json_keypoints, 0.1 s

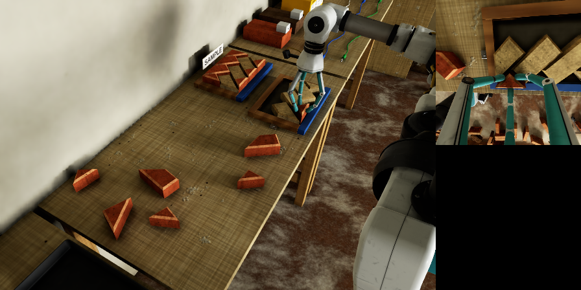R 443 -498 61, -1 10 -100, -43 -90 -8, 29, tips 0 -16 200, 18 14 201, -18 17 201. Base. Camera 110 427 774, 43 -59 -69, -81 -59 0
{"arm": {"points": [444.3, -509.3, 180.1, 453.1, -475.8, 62.6, 432.0, -519.7, 58.7], "thumb": [0.0, -15.9, 199.5], "index": [17.6, 13.5, 200.8], "middle": [-17.6, 16.8, 201.4]}, "base": [0.0, 0.0, 0.000]}

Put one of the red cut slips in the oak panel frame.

{"arm": {"points": [445.4, -509.7, 175.4, 451.3, -482.1, 57.5, 436.3, -512.5, 54.6], "thumb": [0.0, -12.0, 198.6], "index": [1.7, 9.4, 196.2], "middle": [1.5, 10.3, 195.6]}, "base": [0.0, -0.1, 0.000]}
